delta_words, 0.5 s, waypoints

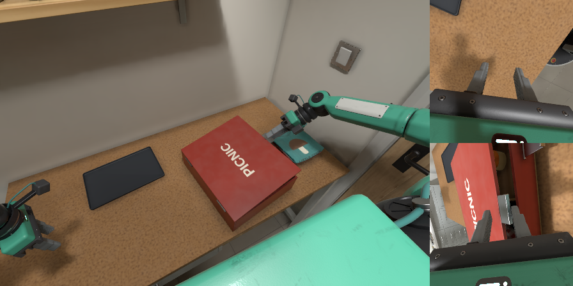R 226 578 553, -72 69 -10, 60 69 42, 34. L -423 547 161, 9 99 8, 70 0 -72, 44. Base. Head -24 48. Camera 737, 0 75 67, 100 0 0

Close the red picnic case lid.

R right 1 down 49 away 2 tipnear 2 cw 1 tipleft 4 open 7 L left 1 near 1 tipaway 0 close 1 B500500500 E500501
